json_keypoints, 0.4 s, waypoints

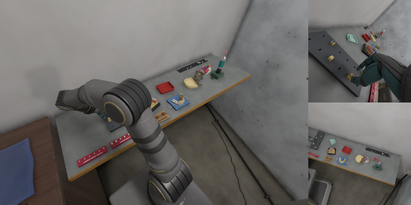R 467 26 60, 0 -2 -100, -8 -100 2, 13, tips 13 22 105, 13 57 106, 5 37 63. Base. Head -39 48. Camera 1 109 608, 52 -43 -74, -63 -78 0
{"arm": {"points": [466.9, 28.1, 179.6, 468.5, 42.3, 59.4, 465.7, 9.8, 59.9], "thumb": [13.1, 21.6, 104.9], "index": [13.0, 56.7, 105.7], "middle": [5.3, 36.8, 62.5]}, "base": [0.0, 0.0, 0.000], "head": [-0.682, 0.830]}

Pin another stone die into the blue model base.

{"arm": {"points": [466.9, 29.3, 147.9, 468.5, 43.6, 27.6, 465.7, 10.9, 28.2], "thumb": [12.9, 21.5, 104.9], "index": [13.3, 56.5, 105.7], "middle": [5.2, 36.6, 62.9]}, "base": [0.1, 0.2, 0.000]}
